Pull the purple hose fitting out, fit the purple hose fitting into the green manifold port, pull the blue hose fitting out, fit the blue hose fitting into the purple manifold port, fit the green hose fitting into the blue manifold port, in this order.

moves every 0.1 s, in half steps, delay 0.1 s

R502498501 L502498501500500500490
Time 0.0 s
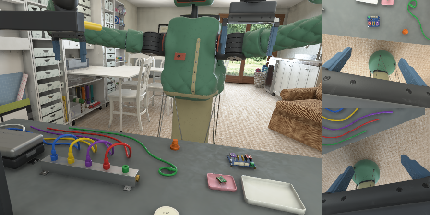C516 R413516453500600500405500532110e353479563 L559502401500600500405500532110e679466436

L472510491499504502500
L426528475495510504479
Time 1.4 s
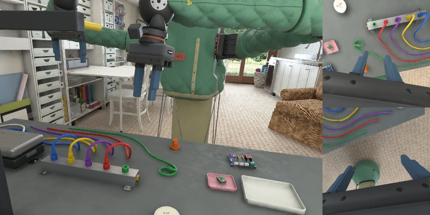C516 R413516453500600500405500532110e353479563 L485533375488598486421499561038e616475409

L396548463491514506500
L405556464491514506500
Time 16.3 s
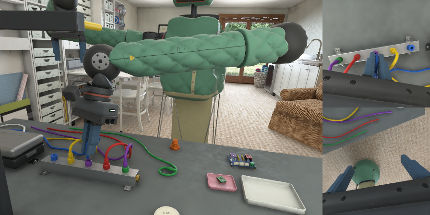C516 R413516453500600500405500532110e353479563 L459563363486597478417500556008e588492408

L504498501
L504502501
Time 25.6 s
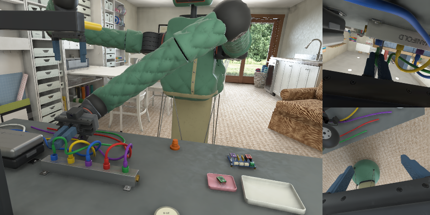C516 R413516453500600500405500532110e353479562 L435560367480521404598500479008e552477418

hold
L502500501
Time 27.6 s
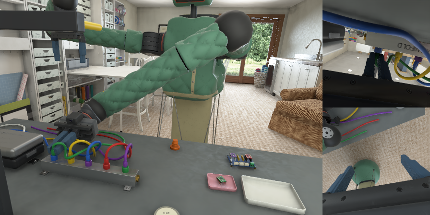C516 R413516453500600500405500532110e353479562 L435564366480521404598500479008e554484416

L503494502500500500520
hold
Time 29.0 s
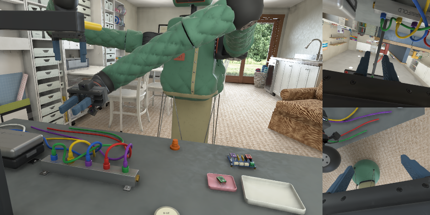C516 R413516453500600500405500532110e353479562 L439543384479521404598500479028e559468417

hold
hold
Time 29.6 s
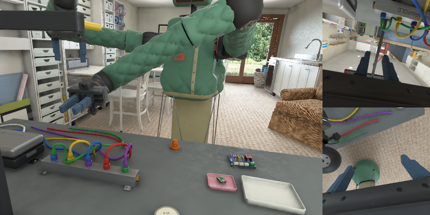C516 R413516453500600500405500532110e353479562 L439543383480521404598500479028e559468417

hold
hold
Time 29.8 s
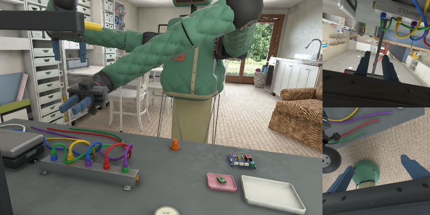C516 R413516453500600500405500532110e353479562 L439543383480521404598500479028e559468417

hold
hold
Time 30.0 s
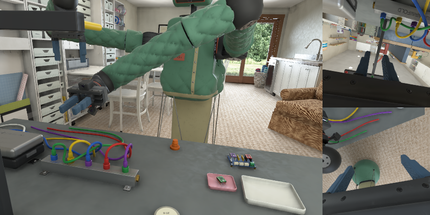C516 R413516453500600500405500532110e353479562 L439543383480521404598500479028e559468417

hold
hold
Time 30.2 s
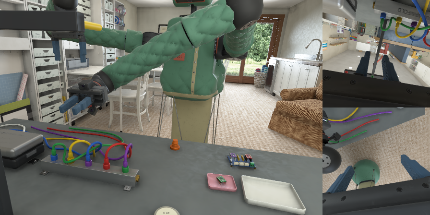C516 R413516453500600500405500532110e353479562 L439543383480521404598500479028e559468417

done
